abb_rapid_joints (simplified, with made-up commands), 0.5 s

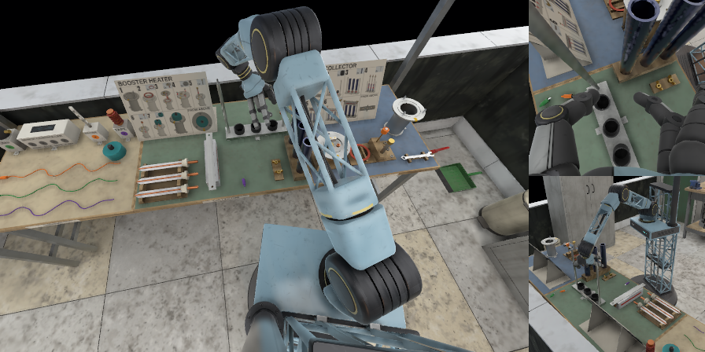R joints -30 57 2 70 -30 80 -128, 753 274 962, -8 -59 -80, -99 14 0, 58, tips 0 -42 176, 30 124 157, 0 39 178, -30 125 157. Torso joints 555. Camera 5 211 1688, 47 6 -88, 12 -99 0
MoveAbsJ [-30.4,57.5,2.0,69.5,-29.5,80.0,-127.6], v10, fine, tool0;
g_MoveTo 57.8;
Set_thumb [0.0,-42.0,176.3];
Set_index [30.3,124.3,157.2];
Set_middle [0.0,39.2,177.7];
Set_ring [-30.3,124.8,156.7];
Set_torso [555.3];

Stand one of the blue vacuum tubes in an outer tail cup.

MoveAbsJ [-35.6,40.8,0.0,97.4,-38.7,68.3,-127.5], v300, fine, tool0;
g_MoveTo 57.9;
Set_thumb [0.0,-41.9,176.4];
Set_index [30.3,124.7,156.9];
Set_middle [0.0,39.5,177.7];
Set_ring [-30.3,125.0,156.5];
